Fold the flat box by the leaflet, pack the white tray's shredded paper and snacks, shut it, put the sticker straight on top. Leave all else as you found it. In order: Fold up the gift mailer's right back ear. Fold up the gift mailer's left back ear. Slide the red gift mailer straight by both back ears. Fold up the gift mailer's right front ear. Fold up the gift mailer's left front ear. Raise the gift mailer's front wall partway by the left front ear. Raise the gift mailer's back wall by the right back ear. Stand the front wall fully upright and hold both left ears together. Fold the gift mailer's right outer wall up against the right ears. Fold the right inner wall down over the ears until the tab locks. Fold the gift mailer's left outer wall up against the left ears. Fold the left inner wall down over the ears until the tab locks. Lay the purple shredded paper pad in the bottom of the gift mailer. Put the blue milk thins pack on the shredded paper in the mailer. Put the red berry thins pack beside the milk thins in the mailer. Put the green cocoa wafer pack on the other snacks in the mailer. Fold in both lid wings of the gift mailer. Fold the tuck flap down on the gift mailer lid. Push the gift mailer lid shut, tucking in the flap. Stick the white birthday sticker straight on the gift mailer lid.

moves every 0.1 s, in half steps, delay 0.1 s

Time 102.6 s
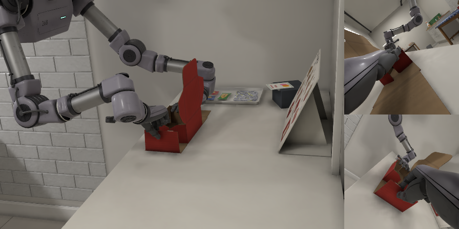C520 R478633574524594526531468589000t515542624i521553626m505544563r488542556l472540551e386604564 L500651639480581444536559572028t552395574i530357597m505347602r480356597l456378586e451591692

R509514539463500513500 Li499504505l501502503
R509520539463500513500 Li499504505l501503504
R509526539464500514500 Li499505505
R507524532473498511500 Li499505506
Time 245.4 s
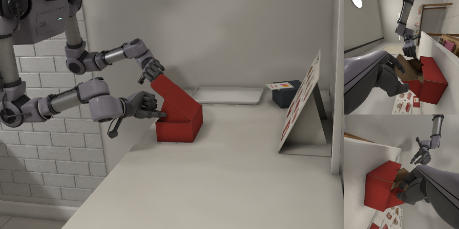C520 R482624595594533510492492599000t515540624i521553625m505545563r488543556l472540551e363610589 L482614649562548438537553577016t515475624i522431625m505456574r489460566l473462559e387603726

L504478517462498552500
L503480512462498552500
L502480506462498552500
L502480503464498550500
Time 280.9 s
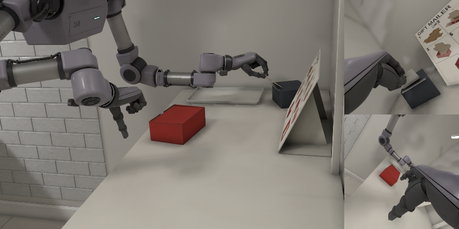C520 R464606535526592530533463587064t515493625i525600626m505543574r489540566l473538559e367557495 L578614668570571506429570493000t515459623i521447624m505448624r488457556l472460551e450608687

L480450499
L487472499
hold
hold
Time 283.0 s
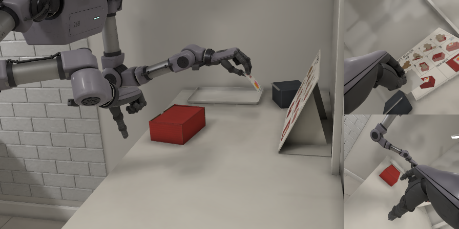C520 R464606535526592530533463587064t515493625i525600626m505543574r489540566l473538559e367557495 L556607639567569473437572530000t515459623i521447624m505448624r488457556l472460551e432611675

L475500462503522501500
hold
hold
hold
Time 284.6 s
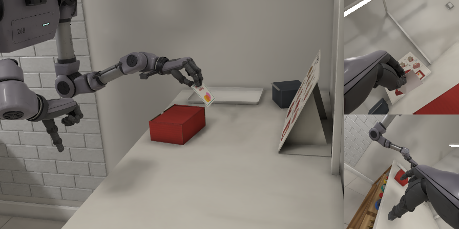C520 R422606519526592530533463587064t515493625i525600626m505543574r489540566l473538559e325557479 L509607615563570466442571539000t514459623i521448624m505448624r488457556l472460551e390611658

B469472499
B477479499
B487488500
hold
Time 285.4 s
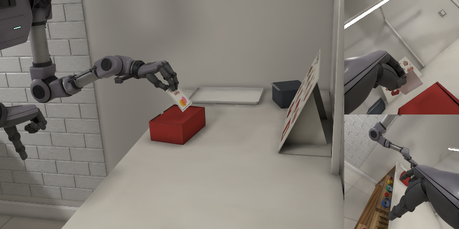C520 R404606511526592530533462587064t515493625i525600626m505543574r489540566l473538559e306557471 L491607608563570466442571539000t514459623i521448624m505448624r488457556l472460551e371611651

hold
hold
L499500498
L498498497
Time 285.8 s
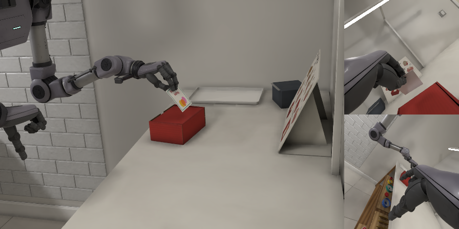C520 R403606511526592530533463587064t515493625i525600626m505543574r489540566l473538559e306557471 L491607608563570466442571539000t514459623i521448624m505448624r488457556l472460551e371611650

L499498498500502500500
hold
hold
hold
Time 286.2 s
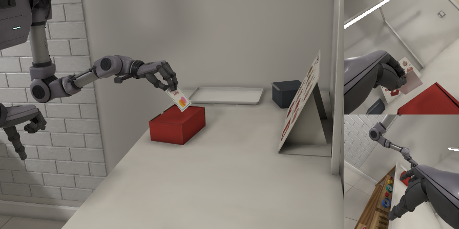C520 R403606511526592530533463587064t515493625i525600626m505543574r489540566l473538559e306557471 L490607607563570466442571539000t514459623i521448624m505448624r488457556l472460551e371611651

L503522498492502503500
L505540497487502506500
L502530499
hold
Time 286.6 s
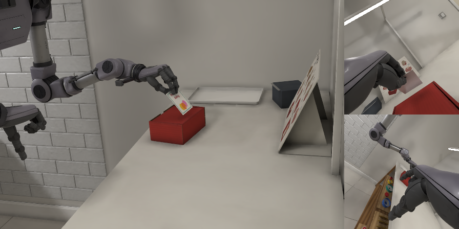C520 R403606511526592530533463587064t515493625i525600626m505543574r489540566l473538559e306557471 L491611607561569462441572537000t514459623i521448624m505448624r488457556l472460551e371611653

L500502500
hold
hold
hold
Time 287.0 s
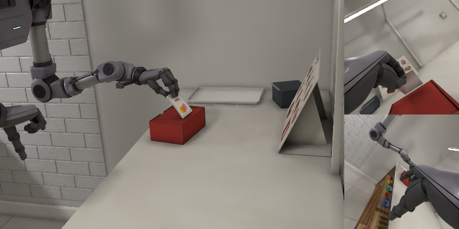C520 R403606511526592530533463587064t515493625i525600626m505543574r489540566l473538559e306557471 L491612607560569461441572536000t514459623i521448624m505448624r488457556l472460551e371611653

L499506498
L499512498
L497514499
L495514503t502490497
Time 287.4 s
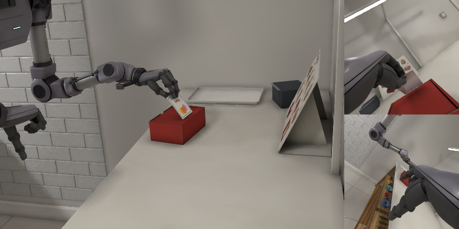C520 R403606511526592530533463587064t515493625i525600626m505543574r489540566l473538559e306557471 L491614606560569461441572536000t514459623i521448624m505448624r488457556l472460551e370611653

L490516507
L486518507
L486520507
L486520507
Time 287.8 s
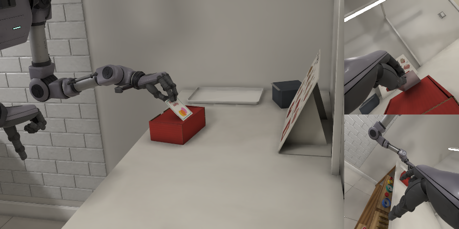C520 R403606511526592530533463587064t515493625i525600626m505543574r489540566l473538559e306557471 L489617607560569461441572536000t515459624i521448624m505448624r488457556l472460551e368610654

L486522507
L487524506
L487528506
L492526506
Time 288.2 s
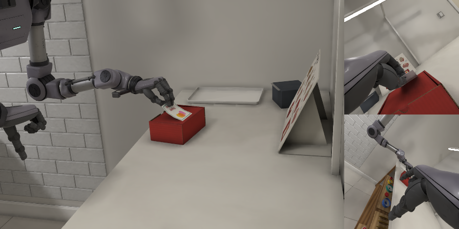C520 R403606511526592530533463587064t515493625i525600626m505543574r489540566l473538559e306557471 L486622609561569461441572536000t515459624i521448624m505448624r488457556l472460551e365610657

L495514503
hold
hold
hold
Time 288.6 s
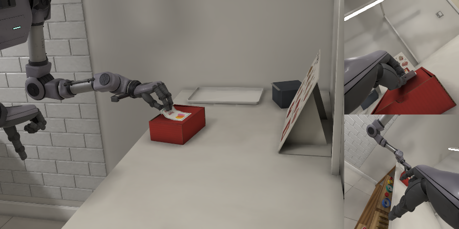C520 R403606511526592530533463587064t515493625i525600626m505543574r489540566l473538559e306557471 L485625610561569461441572536000t515459624i521448624m505448624r488457556l472460551e364610658

L505500497509500513500t501495498i500503499m500502499
L508500494516498528500t499500500i500501500m500501500
L513496494519496533500t500501500i500499500m500499500
L513496494521496532500
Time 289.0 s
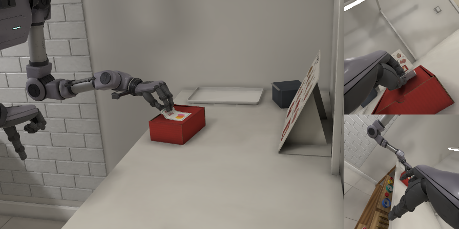C520 R403606511526592530533463587064t515493625i525600626m505543574r489540566l473538559e306557471 L485626609554577465434564540000t515460624i521447624m505448625r488457556l472460551e366610655

L513496494522496533500t500501500i500498500m500498500
L512500492520496534500t500501500m500498500
L512500492519496533500t500506500i500495500m500495500
L513502494519496533500t500511500i501491500m500490500r500502504l500502504
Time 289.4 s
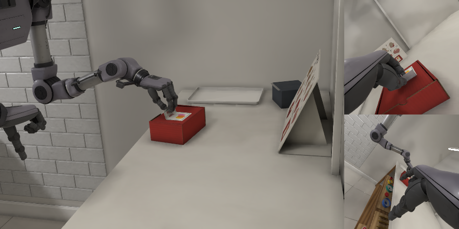C520 R403606511526592530533463587064t515493625i525600626m505543574r489540566l473538559e306557471 L487626608531593481419536546001t514461624i521445625m505446625r488457556l472460551e379610643

L513506494520496534500t501517500i501488501m500488501r500503506l501503505
L514508493520498534500t501520500i501487501m500487501r500503507l501502506
L512512492518498534500t500522500i501487501m500488501r500501506l500501504
L511510495517496532500t500520499i501488500m500488500l500500503
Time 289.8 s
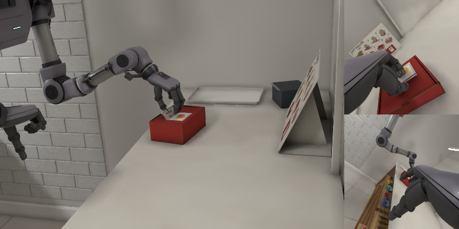C520 R403606511526592530533463587064t515493625i525600626m505543574r489540566l473538559e306557471 L489627608508600496412509547033t515479624i522431625m505431625r489460563l473462557e392608634

L505506497512498521500t500518498i501489500m500489500
L498504501t500514498i501490500m500490500l500500501
L491506504i501489501m500491501r500500501
L487510506t499507500i500497501m500498501
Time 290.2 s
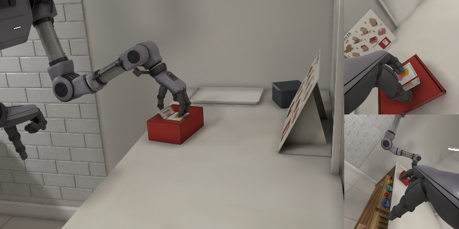C520 R403606511526592530533463587064t515493625i525600626m505543574r489540566l473538559e306557471 L490627607496600502411495546054t516494623i523426625m505423624r489460565l473462559e397606632

L491508504t500487502i500503500m500505499r500500499l500500499
L492508503t501469500i499512498m500513497r500500497l500500498
L489508505501500502500t502456494i499519496m500518495l500500497
L489508505i499514498m500512497r500500497
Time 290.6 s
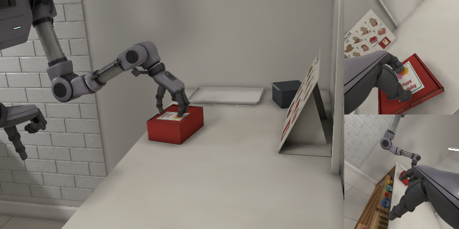C520 R403606511526592530533463587064t515493625i525600626m505543574r489540566l473538559e306557471 L489628608496600502411495546047t515487624i523424625m505425624r489460565l473462558e396606632

L494504502t499516502i501486502m500488503r500500503l500500502
L498500501i502477503r500500503l500500503
L498502501i502474502
Li502480500m500493501
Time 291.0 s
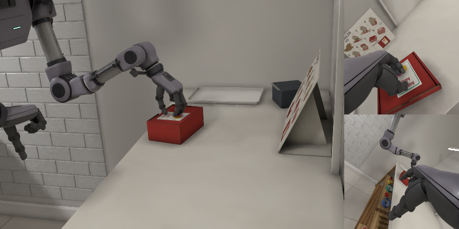C520 R403606511526592530533463587064t515493625i525600626m505543574r489540566l473538559e306557471 L487628609496600502411495546044t515482624i523424625m505422625r489460566l473463559e395607633

Li501484500m500496501
Lm500496501
Li501492500
Li500495500
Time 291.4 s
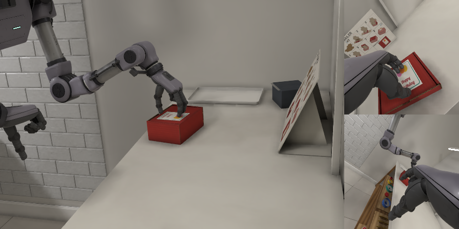C520 R403606511526592530533463587064t515493625i525600626m505543574r489540566l473538559e306557471 L487627609496600502411496546057t515488624i524412625m505419625r489460566l473462559e395607633

L497506499t500497500i500497500m500500501
L497498499t500495500i500505500m500505500
L499488498500500500500i499510500
L501484497498500494500t500496500i499512500m500506500
L502486499495500489500t500496500i499511500m500505500
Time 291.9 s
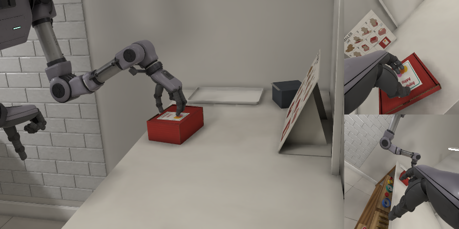C520 R403606511526592530533463587064t515493625i525600626m505543574r489540566l473538559e306557471 L487626608497600502411496546047t515484624i524419625m505423625r489460566l473462559e395607632

Li500505500m500504500
L498502501498500497500t500497500i500505500
L500506500t500497500i500502500m500502500
L500508500t501487498i499507499m500507498r500500498l500500498
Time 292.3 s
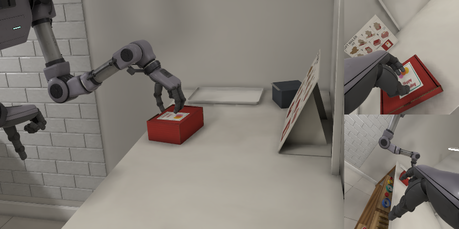C520 R403606511526592530533463587064t515493625i525600626m505543574r489540566l473538559e306557471 L487625608501600499411502546037t515480625i523427625m505428625r489460566l473462559e393607633

L500512500t500499500i500501500m500501500r500500501l500500501
L500516500m500498500r500500501l500500501
L500516500r500500501l500500501
L500514500
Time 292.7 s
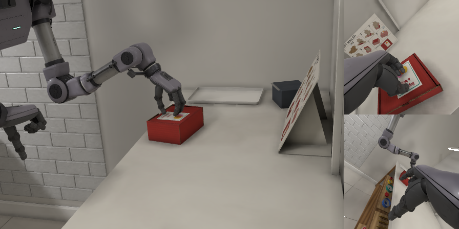C520 R403606511526592530533463587064t515493625i525600626m505543574r489540566l473538559e306557471 L487628608501600499411502546033t515477624i523429625m505429625r489460566l473462560e392608634

hold
Li500498501
hold
Li500497501
Lt500499500
Li500496501
L498506501
L498496501i500495501
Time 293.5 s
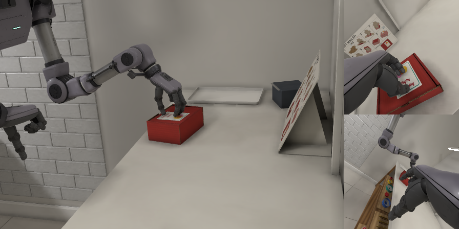C520 R403606511526592530533463587064t515493625i525600626m505543574r489540566l473538559e306557471 L488628608502600499411502546034t515479625i523430625m505428625r489460566l473462560e392608634

L503486498
L521486488
L536492481i500501499
L527504487i500502499
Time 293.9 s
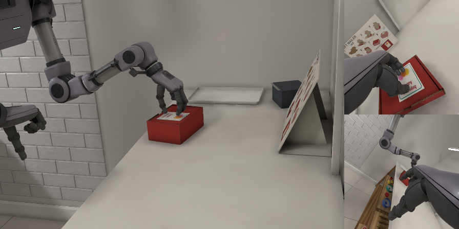C520 R403606511526592530533463587064t515493625i525600626m505543574r489540566l473538559e306557471 L490626607501600499411502546036t515478625i523426626m505428625r489460566l473462560e394607633

L511514495
L500516500i500501500
L498512501
L500510500
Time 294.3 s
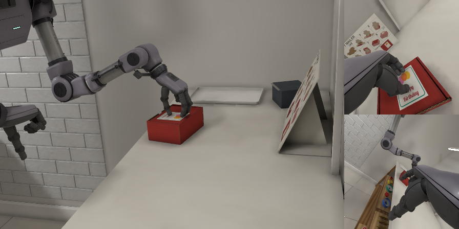C520 R403606511526592530533463587064t515493625i525600626m505543574r489540566l473538559e306557471 L493628605502600499411502546034t515478624i523429625m505428625r489460566l473462560e397606632

L498506501
L497488502
L497470502
L500472500
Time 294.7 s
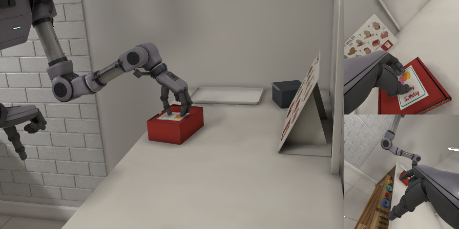C520 R403606511526592530533463587064t515493625i525600626m505543574r489540566l473538559e306557471 L493625606501600499411502546035t515478624i523428625m505428625r489460566l473462560e398606631

hold
hold
hold
L490472514497500495500t500504500i500497500m500497500
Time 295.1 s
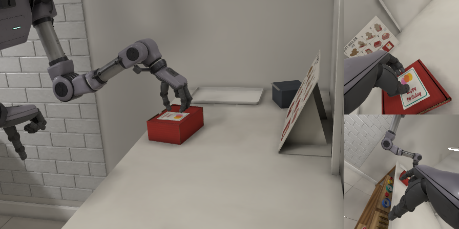C520 R403606511526592530533463587064t515493625i525600626m505543574r489540566l473538559e306557471 L493624606501600499411502546035t515478624i523428625m505428625r489460566l473462560e398606631

L484444530494500487500t500507500i501493500m500493500
L492444553493500486500t500510500i501490500m500490500
L506458570495500489500t500511500i501489500m500489500
L513462580495502489500t500512500i501489500m500489500
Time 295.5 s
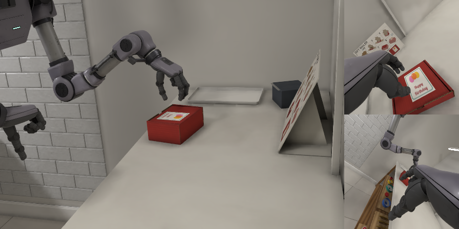C520 R403606511526592530533463587064t515493625i525600626m505543574r489540566l473538559e306557471 L491614613510599495412511546051t515486625i524420625m505420625r489460566l473462560e397607638

L514464582493502490500t500512500i501489500m500489500
L513466580493500490500t500510500i501491500m500491500
L515466581493498490500
L515464581495500489500i500498500
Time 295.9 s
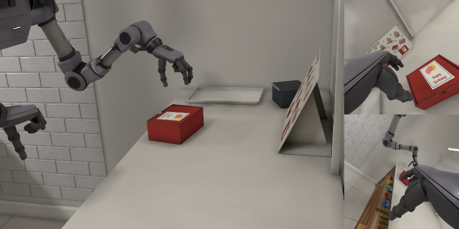C520 R403606511526592530533462587064t515493625i525600626m505543574r489540566l473538559e306557471 L495605633518598491413520545079t515500625i525406625m505406625r489460566l473462560e400603676

L514466575495500489500
L507478546496500493500
hold
hold
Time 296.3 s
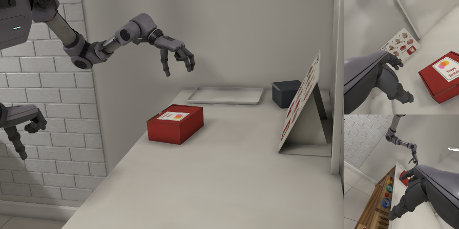C520 R403606512526592530533462586064t515493625i525600626m505543574r489540566l473538559e306557471 L497600643523597488414526545080t515501625i525406625m505406625r489460566l473462560e401592698

L501502497
hold
hold
L501500502
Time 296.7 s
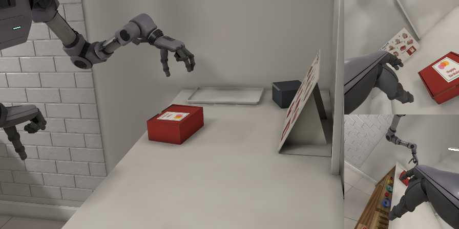C520 R403606511526592530533463587064t515493625i525600626m505543574r489540566l473538559e306557471 L497601643523597488414526545080t515501625i525406625m505406625r489460566l473462560e400591698

hold
L501500502
hold
hold
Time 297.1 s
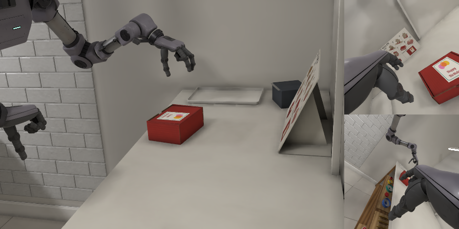C520 R403606511526592530533463587064t515493625i525600626m505543574r489540566l473538559e306557471 L497601643523597488414526545080t515501625i525406625m505406625r489460566l473462560e400591698

hold
hold
hold
hold
